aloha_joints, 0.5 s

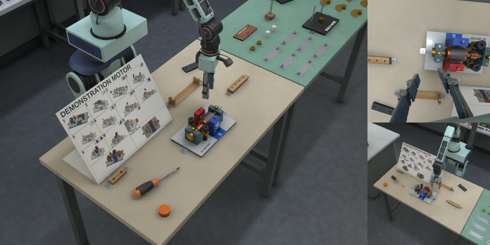R joints -12 36 -5 108 5 37 -16, 501 66 122, 1 0 -100, 34 -94 0, 53. Torso joints 413. Base. Camera 1270 -1074 1301, -44 56 -71, 79 62 0
[-0.217, 0.623, -0.095, 1.877, 0.088, 0.641, -0.275, 0.39, 0.413, 0.000, 0.000, 0.000]

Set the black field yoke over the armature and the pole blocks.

[-0.391, 0.548, 0.016, 2.137, -0.031, 0.461, -0.375, 0.39, 0.413, 0.000, 0.000, 0.000]
